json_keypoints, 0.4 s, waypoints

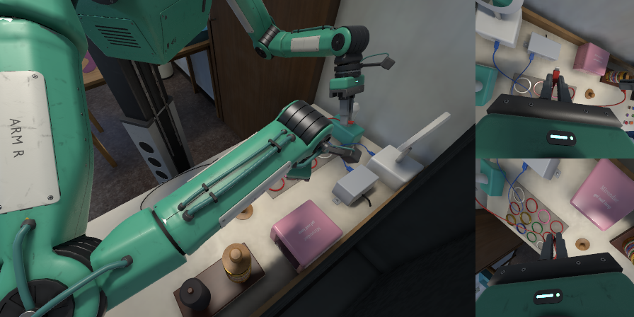R 463 -151 1035, 5 37 -93, 17 -92 -35, 7. L 566 56 1037, 25 -46 -85, -49 -82 30, 11. Base. Camera 456 -505 1479, -25 58 -78, 94 34 -5
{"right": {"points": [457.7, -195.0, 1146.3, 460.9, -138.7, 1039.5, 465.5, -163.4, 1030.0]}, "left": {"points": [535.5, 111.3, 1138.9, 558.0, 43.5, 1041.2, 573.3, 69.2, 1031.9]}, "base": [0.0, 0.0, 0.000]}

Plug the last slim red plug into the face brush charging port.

{"right": {"points": [463.4, -169.3, 1060.8, 482.4, -91.3, 971.1, 480.2, -107.1, 959.1]}, "left": {"points": [578.9, 67.3, 1064.4, 582.7, 39.8, 947.2, 593.6, 56.8, 945.3]}}
